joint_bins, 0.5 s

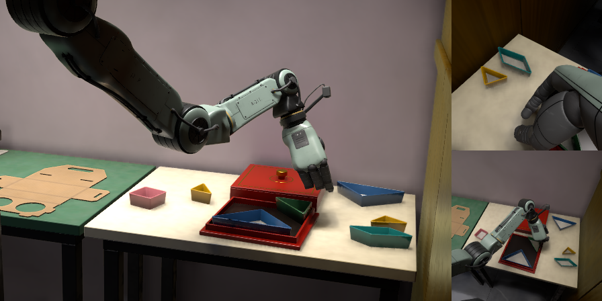R joints -11 44 60 -28 -100 143, 800 22 95, 58 2 -82, -52 -76 -39, 5, tips 20 39 149, 21 73 150, 8 52 89, -13 49 80. Torso joints 600. Base. Camera -440 -1114 609, 61 75 -26, 78 -62 4

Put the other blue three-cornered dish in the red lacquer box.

114 130 125 129 127 130 12 128 128 128 128 128 128 128 128 128 128 128 128 128 128 128 117
